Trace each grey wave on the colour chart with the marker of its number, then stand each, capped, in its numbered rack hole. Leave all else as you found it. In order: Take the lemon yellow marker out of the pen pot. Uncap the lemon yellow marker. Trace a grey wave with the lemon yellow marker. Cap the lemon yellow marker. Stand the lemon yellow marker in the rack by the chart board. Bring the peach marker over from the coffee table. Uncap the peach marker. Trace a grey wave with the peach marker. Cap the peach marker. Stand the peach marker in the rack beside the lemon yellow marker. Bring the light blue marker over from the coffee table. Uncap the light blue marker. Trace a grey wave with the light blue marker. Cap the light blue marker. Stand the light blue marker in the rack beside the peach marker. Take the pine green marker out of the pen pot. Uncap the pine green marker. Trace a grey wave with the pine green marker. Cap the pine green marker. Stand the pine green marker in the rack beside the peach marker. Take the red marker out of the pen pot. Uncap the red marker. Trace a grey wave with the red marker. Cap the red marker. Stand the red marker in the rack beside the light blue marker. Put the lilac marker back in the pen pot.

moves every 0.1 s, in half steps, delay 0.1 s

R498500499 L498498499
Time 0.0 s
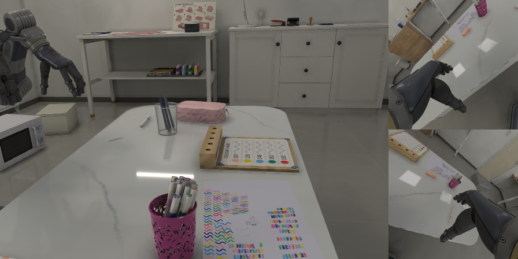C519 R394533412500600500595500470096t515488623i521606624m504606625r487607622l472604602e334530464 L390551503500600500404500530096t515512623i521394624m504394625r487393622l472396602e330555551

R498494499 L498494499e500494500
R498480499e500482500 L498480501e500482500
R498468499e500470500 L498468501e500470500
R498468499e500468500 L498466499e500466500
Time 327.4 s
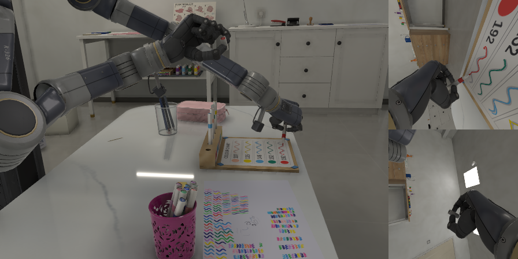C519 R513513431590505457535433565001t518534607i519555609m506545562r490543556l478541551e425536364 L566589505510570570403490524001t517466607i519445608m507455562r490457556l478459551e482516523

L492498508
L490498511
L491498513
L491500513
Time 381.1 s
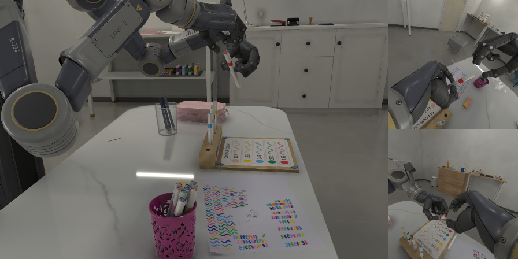C519 R512516454526577559592461510026t515526624i524567625m506568625r490540566l479539559e436535371 L518534466448553433418491556001t516465606i518445609m507455564r490457557l478458552e458534545

R497510511497506495500
R494514518496508493500
R495518520496508491500
R501520518
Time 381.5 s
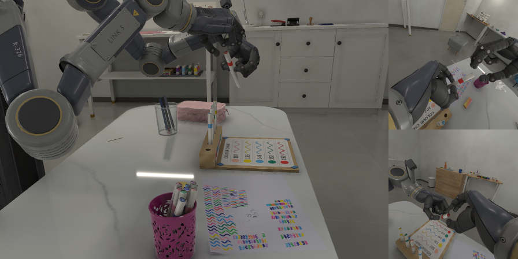C519 R512518457532577556590458507026t515526624i524567625m506568625r490540566l479539559e435537374 L518534466448553433418491556001t516465606i518445609m507455564r490457557l478458552e458534545

R504518515498502499500
R505514511
R504510507
R501506504
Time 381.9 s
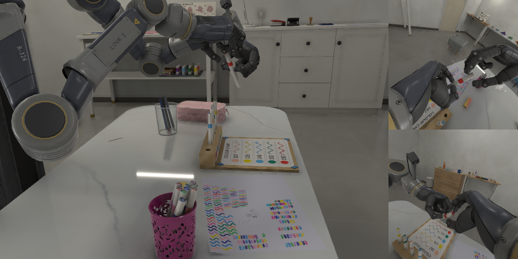C519 R513522459534577554590456506026t515526624i524567625m506568625r490540566l479539559e434540378 L518534466448553433418491556001t516465606i518445609m507455564r490457557l478458552e458534545

hold
hold
R498498499t500503500i500497500m500496500
Ri500496500
Rt500504500m500496500
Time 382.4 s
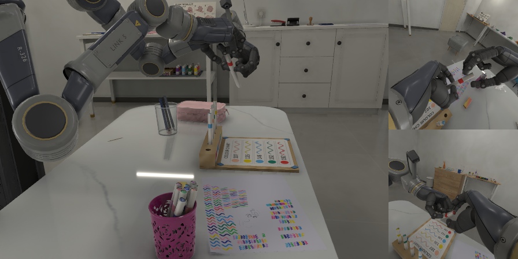C519 R514523460534577554590456506025t515527624i524567625m506567625r490540566l479539559e434540378 L518534466448553433418491556001t516465606i518445609m507455564r490457557l478458552e458534545

Ri500496500m500496500
Rt500503500i500496500m500496500
Ri500496500m500496500
Rt500503500i500496500m500495500
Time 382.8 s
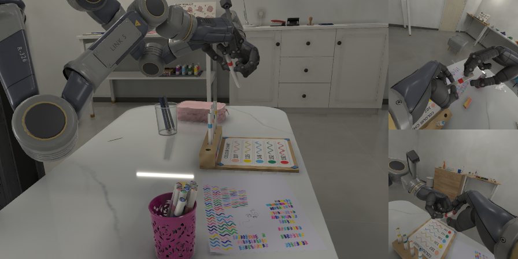C519 R514523460534577554590456506016t515531624i524561625m506561625r490540566l479539559e434540378 L518534466448553433418491556001t516465606i518445609m507455564r490457557l478458552e458534545

Ri500496500m500495500
Rt500503500i500496500m500495500
Rt500503500i500495500m500495500
Rt500503500i500495500m500499500
